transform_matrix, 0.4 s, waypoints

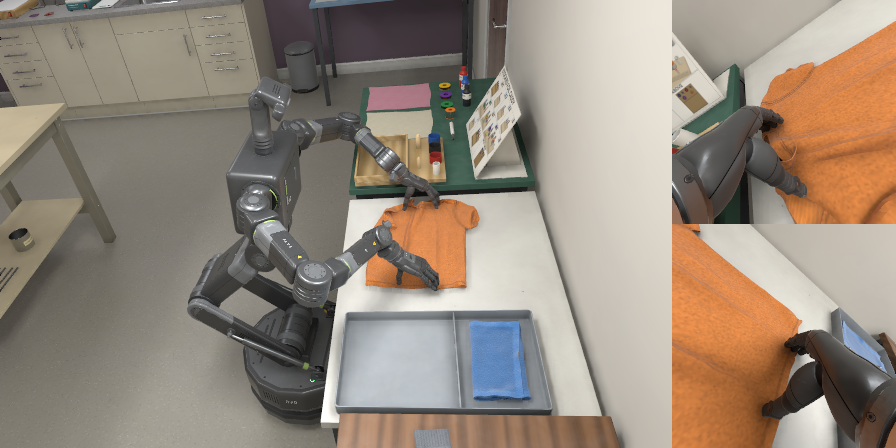R 506 -180 14, 2 1 -100, 100 1 2, 96, tips 16 -8 123, 21 105 124, 4 107 125, -13 107 121, -28 103 103. L 496 217 16, 4 -14 -99, -99 -10 -2, 96, tips 15 12 123, 21 -105 124, 4 -106 125, -12 -107 122, -28 -104 102. Base. Camera 640 -1495 1305, -21 76 -61, 98 17 -13
right matrix: -0.005 1.000 0.018 0.506 1.000 0.005 0.007 -0.180 0.006 0.018 -1.000 0.014; gripper: 0.096; thumb: 0.016 -0.008 0.123; index: 0.021 0.105 0.124; middle: 0.004 0.107 0.125; ring: -0.013 0.107 0.121; little: -0.028 0.103 0.103
left matrix: 0.095 -0.995 0.035 0.496 -0.986 -0.099 -0.136 0.217 0.138 -0.022 -0.990 0.016; gripper: 0.096; thumb: 0.015 0.012 0.123; index: 0.021 -0.105 0.124; middle: 0.004 -0.106 0.125; ring: -0.012 -0.107 0.122; little: -0.028 -0.104 0.102
base: 0.000 0.000 0.000

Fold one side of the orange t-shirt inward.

right matrix: 0.002 1.000 0.013 0.504 1.000 -0.002 0.002 -0.192 0.002 0.013 -1.000 0.009; thumb: 0.015 -0.008 0.124; index: 0.021 0.106 0.124; middle: 0.002 0.105 0.125; little: -0.028 0.104 0.102
left matrix: 0.098 -0.995 0.030 0.496 -0.986 -0.101 -0.136 0.218 0.138 -0.016 -0.990 0.014; index: 0.021 -0.106 0.124; middle: 0.003 -0.106 0.126; ring: -0.013 -0.107 0.122
base: 0.000 0.000 0.001
